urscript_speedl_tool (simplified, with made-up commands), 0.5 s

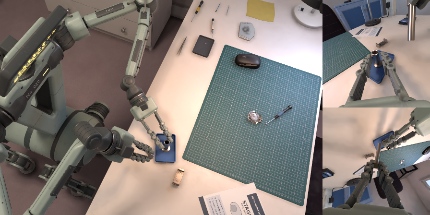R 9 856 307, 60 80 10, 45 -44 78, 14. L 73 964 397, 56 38 -74, -80 1 -61, 28. Camera 1010, 6 87 48, 100 -6 0

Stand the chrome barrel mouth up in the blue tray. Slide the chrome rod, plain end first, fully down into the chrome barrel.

right: speedl(in_tool([-0.002, 0.012, 0.003, -0.02, -0.03, -0.12]), a=5)
right: rq_move(255)
left: speedl(in_tool([0.007, 0.000, -0.025, 0.00, 0.02, 0.00]), a=5)
left: rq_move(156)
